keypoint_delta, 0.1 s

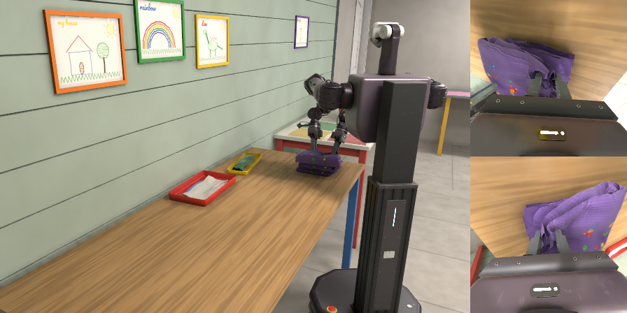R 549 627 2013, -33 90 -29, -43 -42 -80, 28. L 447 625 2067, -5 90 -44, 43 42 80, 28. Base. Camera 1486, 0 31 95, 100 0 0

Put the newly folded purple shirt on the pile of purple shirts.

R501493503508502512507507510 L502493503506503512505508510 B500500500
